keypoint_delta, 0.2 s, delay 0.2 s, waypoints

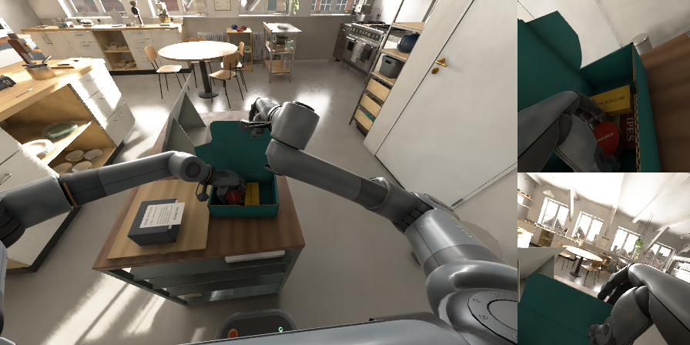R -13 280 462, -34 83 44, 0 -47 88, 38, tips 17 20 123, 26 74 125, 6 74 124, -15 74 121. L -97 526 378, 1 100 0, -85 1 -52, 48, tips 17 -15 124, 27 -80 125, 6 -80 124, -15 -75 121. Base. Camera 1414, 0 72 69, 100 0 0

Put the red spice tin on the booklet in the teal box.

R500502498500493513500507487t500506500i499491500m500491500r500491500 L500504500512500508488500492t502476495i499515498m500507499r500500500 B500500500
